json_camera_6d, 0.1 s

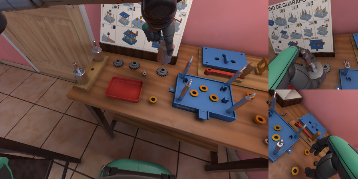R 443 12 317, 2 58 82, 7 -81 58, 39, tips 15 20 124, 24 74 125, 6 74 126, -10 40 66, -22 39 59. L 107 -143 392, 35 51 78, 15 80 -59, 42, tips 14 -18 124, 24 -76 126, 5 -76 125, -10 -42 56, -22 -42 51. Base. Head 6 46. Camera 1266, -2 -58 -81
{"right": {"position": [0.443, 0.012, 0.317], "rotation": [-0.997, -0.049, 0.056, 0.072, -0.814, 0.576], "gripper": 0.039, "thumb": [0.015, 0.020, 0.124], "index": [0.024, 0.074, 0.125], "middle": [0.006, 0.074, 0.126], "ring": [-0.010, 0.040, 0.066], "little": [-0.022, 0.039, 0.059]}, "left": {"position": [0.107, -0.143, 0.392], "rotation": [0.923, -0.324, -0.206, 0.148, 0.796, -0.587], "gripper": 0.042, "thumb": [0.014, -0.018, 0.124], "index": [0.024, -0.076, 0.126], "middle": [0.005, -0.076, 0.125], "ring": [-0.010, -0.042, 0.056], "little": [-0.022, -0.042, 0.051]}, "base": [0.000, 0.000, 0.000], "head": [0.111, 0.804]}

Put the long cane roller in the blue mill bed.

{"right": {"position": [0.443, 0.013, 0.316], "rotation": [-0.997, -0.050, 0.055, 0.073, -0.815, 0.575], "gripper": 0.039, "thumb": [0.015, 0.019, 0.124], "index": [0.024, 0.074, 0.125], "middle": [0.006, 0.074, 0.126], "ring": [-0.010, 0.040, 0.066], "little": [-0.021, 0.039, 0.059]}, "left": {"position": [0.159, -0.134, 0.378], "rotation": [0.926, -0.287, -0.243, 0.096, 0.806, -0.585], "gripper": 0.028, "thumb": [0.018, -0.049, 0.115], "index": [0.022, -0.059, 0.122], "middle": [0.005, -0.059, 0.120], "ring": [-0.011, -0.042, 0.056], "little": [-0.022, -0.042, 0.051]}, "base": [0.000, 0.000, 0.000], "head": [0.111, 0.803]}
